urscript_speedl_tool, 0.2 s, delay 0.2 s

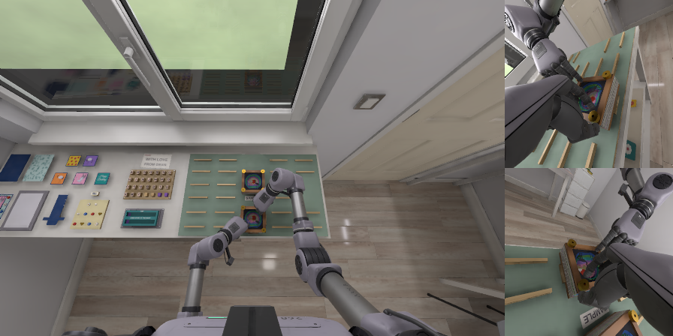R 55 847 120, -3 100 -3, -68 -4 -73, 15, tips 15 25 125, 22 68 125, 5 44 74, -11 40 66, -27 37 60. L -51 848 20, 3 100 3, -74 4 -67, 15, tips 15 -25 124, 22 -67 126, 5 -43 74, -11 -40 66, -27 -38 59. Base. Head 0 69. Camera 924, 0 93 36, 100 0 0

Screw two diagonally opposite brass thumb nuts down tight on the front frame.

speedl(in_tool([-0.001, 0.001, -0.002, 0.00, 0.00, 0.06]), a=5) # right
rq_move(237) # right
set_thumb([0.000, 0.006, -0.002]) # right
set_index([-0.001, -0.007, -0.002]) # right
set_middle([0.000, 0.000, 0.000]) # right
set_ring([0.000, 0.000, 0.000]) # right
set_little([0.000, 0.000, 0.000]) # right
speedl(in_tool([0.000, 0.000, 0.000, 0.00, 0.00, 0.05]), a=5) # left
rq_move(235) # left
set_thumb([0.000, -0.005, -0.002]) # left
set_index([-0.003, 0.009, -0.002]) # left
set_middle([0.000, 0.000, 0.000]) # left
set_ring([0.000, 0.000, 0.000]) # left
set_little([0.000, 0.000, 0.000]) # left
set_base([0.000, 0.000, 0.00])
set_head([0.00, 0.00])
